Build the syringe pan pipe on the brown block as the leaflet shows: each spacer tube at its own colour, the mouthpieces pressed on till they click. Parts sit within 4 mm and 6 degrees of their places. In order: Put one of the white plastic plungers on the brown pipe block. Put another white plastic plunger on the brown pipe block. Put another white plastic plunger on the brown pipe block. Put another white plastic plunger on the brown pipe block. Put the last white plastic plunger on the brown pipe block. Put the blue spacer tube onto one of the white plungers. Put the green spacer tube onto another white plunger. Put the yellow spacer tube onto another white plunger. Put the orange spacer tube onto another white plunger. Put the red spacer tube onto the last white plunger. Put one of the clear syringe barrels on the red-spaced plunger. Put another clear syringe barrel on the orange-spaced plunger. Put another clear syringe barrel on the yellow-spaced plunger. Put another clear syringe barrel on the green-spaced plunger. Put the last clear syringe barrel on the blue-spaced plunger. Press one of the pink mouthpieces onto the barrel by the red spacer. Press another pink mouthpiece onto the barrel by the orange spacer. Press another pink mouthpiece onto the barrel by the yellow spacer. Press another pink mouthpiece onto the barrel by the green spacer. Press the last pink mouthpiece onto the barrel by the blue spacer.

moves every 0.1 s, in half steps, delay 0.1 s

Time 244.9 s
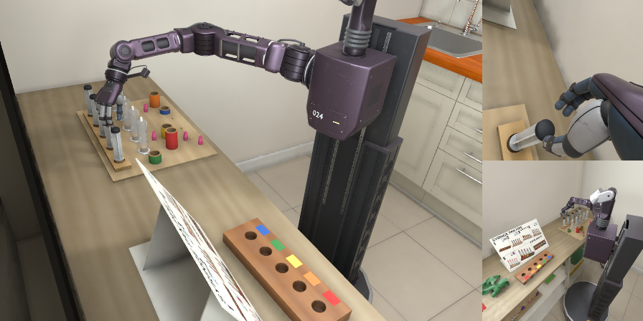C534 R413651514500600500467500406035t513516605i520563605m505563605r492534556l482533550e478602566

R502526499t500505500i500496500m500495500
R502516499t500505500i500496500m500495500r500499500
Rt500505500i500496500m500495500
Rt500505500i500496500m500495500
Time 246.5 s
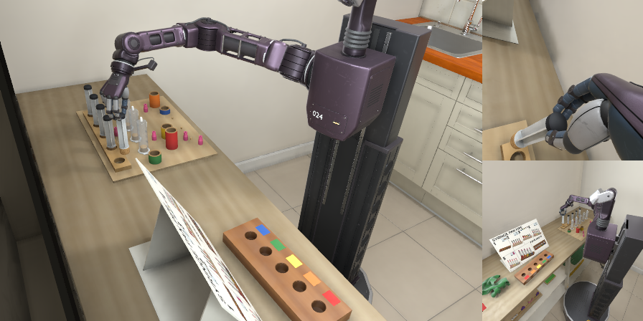C534 R422641506499600500468500405021t513523605i520556605m505556606r492533551l482533546e480599569

R584502419r500501498l500501498
R587502421499498498500
R587502421r500501499e490486478
R585502421e487482470
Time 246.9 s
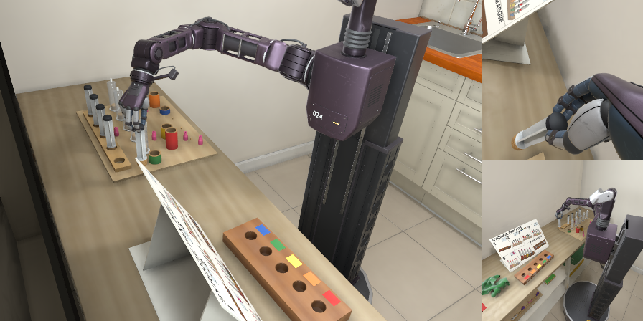C534 R439641490499600500468500405020t513523604i520556605m504556605r492534549l482534544e480598569

R585502421498498501500e487476464
R583504422t501518494r500501499l500501499
R583502422
R585502421499498498500
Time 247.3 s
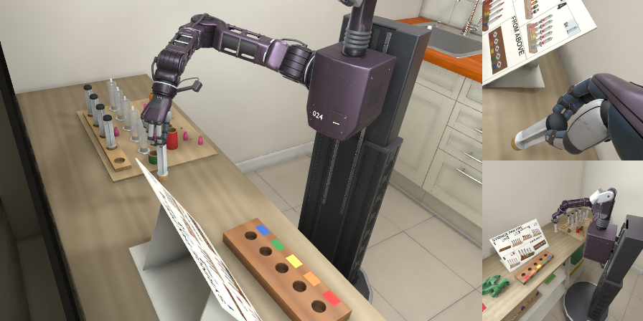C534 R457642473499600500469500405020t513523604i520556605m504556605r492534548l482534543e477593561

R587504421
R585504421r499501499
R585502423e493474413
R585502423500498500500e497474408
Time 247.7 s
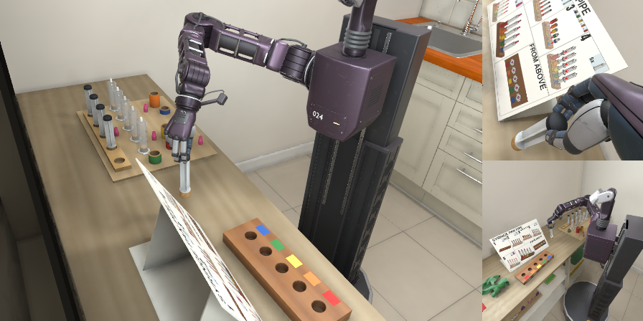C534 R474642457500600500470500405020t513523604i520556605m504556605r492535547l482535543e474589546

R585502421e503478401
R585502421t500517495e509486399
R585502421t500516496e515488399
R585502421t500514496i499493498m501492497e522492399
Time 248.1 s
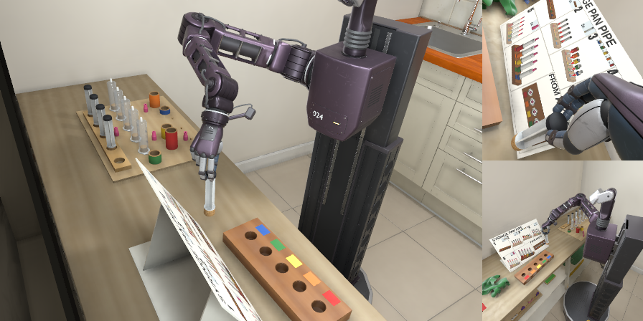C534 R492643441500600500471500404020t513523604i520556605m504556605r491536547l482535542e474584525

R585502421498498501500t500513496i499494498e530494398
R585502423t500515496e537500400
R585502423t501517495i499493498m499491496e545498404
R585504423499498498500e551502405
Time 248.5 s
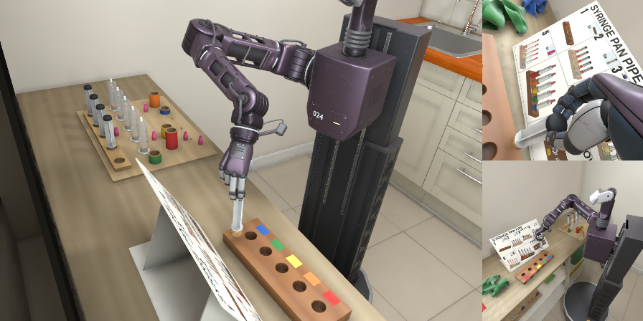C534 R509644425500600500472500404021t512522604i520555605m506556605r491536547l482535542e481583503

R585502421t502519494m499490496e557506410
R583502424498498501500e563510414
R585502423e571510418
R585502423e573520423
